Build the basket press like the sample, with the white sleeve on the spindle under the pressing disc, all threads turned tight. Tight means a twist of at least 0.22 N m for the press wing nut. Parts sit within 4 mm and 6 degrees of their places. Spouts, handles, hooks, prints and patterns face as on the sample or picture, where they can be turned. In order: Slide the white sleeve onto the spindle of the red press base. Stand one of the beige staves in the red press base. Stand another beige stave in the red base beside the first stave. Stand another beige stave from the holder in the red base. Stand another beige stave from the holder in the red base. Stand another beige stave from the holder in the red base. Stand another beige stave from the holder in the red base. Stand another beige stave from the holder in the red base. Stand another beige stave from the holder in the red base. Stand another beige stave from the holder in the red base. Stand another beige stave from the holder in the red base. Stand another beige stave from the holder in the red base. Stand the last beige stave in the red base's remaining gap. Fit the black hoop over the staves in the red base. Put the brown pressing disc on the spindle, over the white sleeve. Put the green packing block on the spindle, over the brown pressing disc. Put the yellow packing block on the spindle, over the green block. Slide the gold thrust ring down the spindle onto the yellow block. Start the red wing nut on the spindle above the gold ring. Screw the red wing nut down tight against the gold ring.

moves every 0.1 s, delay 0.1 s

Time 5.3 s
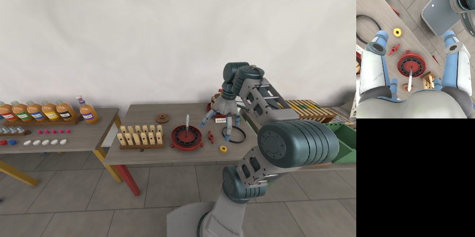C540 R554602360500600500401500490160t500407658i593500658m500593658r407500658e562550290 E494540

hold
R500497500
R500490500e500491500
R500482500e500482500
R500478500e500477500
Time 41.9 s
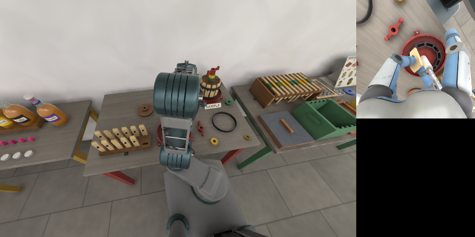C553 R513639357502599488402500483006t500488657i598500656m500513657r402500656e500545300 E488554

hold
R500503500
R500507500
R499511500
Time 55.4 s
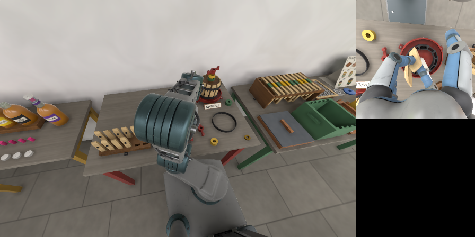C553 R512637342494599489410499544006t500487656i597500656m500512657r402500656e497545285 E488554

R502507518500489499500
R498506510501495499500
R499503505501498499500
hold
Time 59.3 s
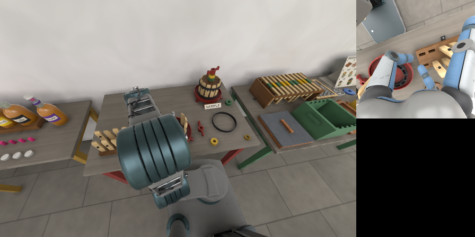C553 R451640326491599494449501586023t500479657i624500638m500521657r376500638e488545276 E488554

R457505543501522502500
R464506539500517502500
R474511531500512501500
R482517522501509501500
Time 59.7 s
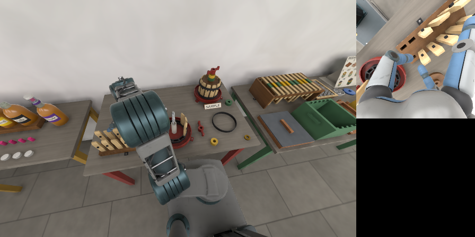C553 R436642340489599496474501597023t500479657i624500638m500521657r376500638e481549288 E488554

R490523512501505501500
R497526505t500505500m500496500
R500521502e494508504
R500513501t500505500e496506501
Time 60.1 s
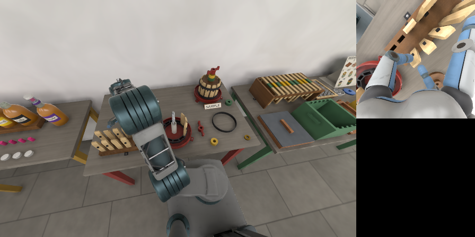C553 R431651346489599497482501598022t500480657i624500638m500520657r376500638e476553296 E488554

R500506500t500505500m500496500
Rt500505500m500496500
Rt500505500
Rt500501500m500499500
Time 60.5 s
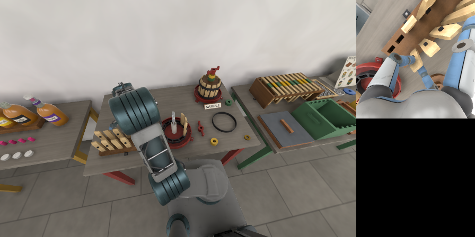C553 R431655346488599498482500598010t500487658i624500638m500516657r376500638e475554297 E488554

Rt500505496i499500501m500491495r501500501
R500499500t500510493i495500504m500482490r505500504
R500494500t500514491i493500506m500478486r507500506
R500486500t500513493i493500506m500479488r507500506
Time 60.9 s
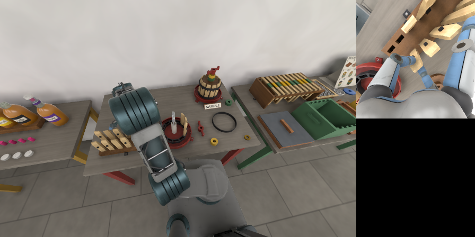C553 R431655346488599498482500598007t500488656i623500639m500514657r377500639e475554296 E488554

R500475501500498500500i493500505m500480488r507500505
R502468505500494500500i493500505r507500505
R507467517500484500500i493500505r507500505
R513470530500472500500i493500505r507500505
